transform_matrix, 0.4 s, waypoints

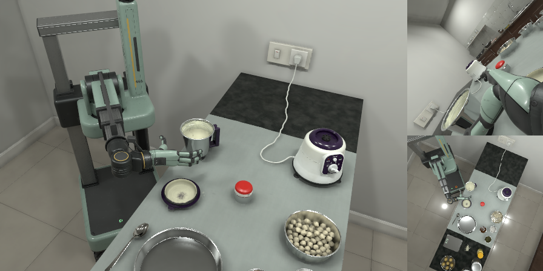R 548 216 123, -63 77 -10, 78 63 0, 96, tips 15 -36 106, 21 130 107, 4 130 108, -13 131 104. Camera 1446 -62 914, -72 29 -63, 36 93 2
matrix: -0.067 0.776 -0.627 0.548 0.080 0.631 0.772 0.216 0.995 0.002 -0.104 0.123; gripper: 0.096; thumb: 0.015 -0.036 0.106; index: 0.021 0.130 0.107; middle: 0.004 0.130 0.108; ring: -0.013 0.131 0.104

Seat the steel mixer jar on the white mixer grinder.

matrix: -0.013 0.775 -0.632 0.489 0.016 0.632 0.775 0.290 1.000 0.000 -0.020 0.106; ring: -0.013 0.131 0.105
